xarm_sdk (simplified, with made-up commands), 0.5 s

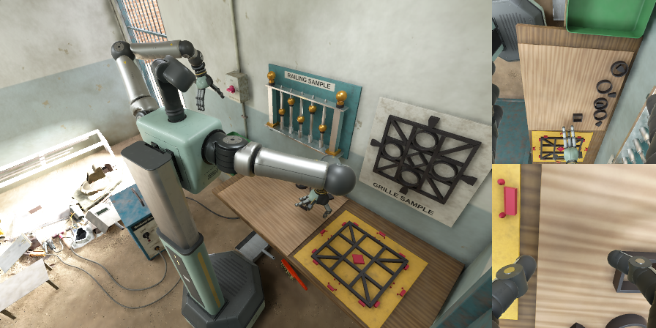R 385 -434 73, 0 5 -100, -2 100 5, 63, tips 0 -43 145, 23 98 133, 0 38 147, -23 99 133. L 444 244 488, 5 -17 -98, 98 -17 8, 126, tips 0 76 145, 23 -74 147, 0 -74 147, -23 -74 147. Base. Camera -403 -732 1058, 57 53 -63, 61 -78 -10
right.set_servo_cartesian([385.0, -434.3, 73.3, 177.0, -0.2, -179.1])
right.set_gripper_position(428)
right.move_thumb(0.0, -43.5, 145.1)
right.move_index(23.0, 98.2, 133.0)
right.move_middle(0.0, 37.7, 146.8)
right.move_ring(-23.0, 98.6, 132.7)
left.set_servo_cartesian([444.4, 244.1, 487.9, 175.3, 9.3, 79.4])
left.set_gripper_position(850)
left.move_thumb(0.0, 75.7, 144.9)
left.move_index(23.0, -74.0, 146.6)
left.move_middle(0.0, -74.0, 146.6)
left.move_ring(-23.0, -74.0, 146.6)
base.move(0.0, 0.0, 0.0)

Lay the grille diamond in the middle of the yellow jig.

right.set_servo_cartesian([436.7, -353.1, 63.3, 176.1, -0.1, -187.2])
right.set_gripper_position(410)
right.move_thumb(0.0, -40.0, 145.1)
right.move_index(23.0, 102.4, 128.9)
right.move_middle(0.0, 38.6, 146.8)
right.move_ring(-23.0, 102.2, 129.2)
left.set_servo_cartesian([444.3, 244.7, 487.8, 175.3, 9.4, 79.3])
base.move(0.0, 0.1, 0.0)
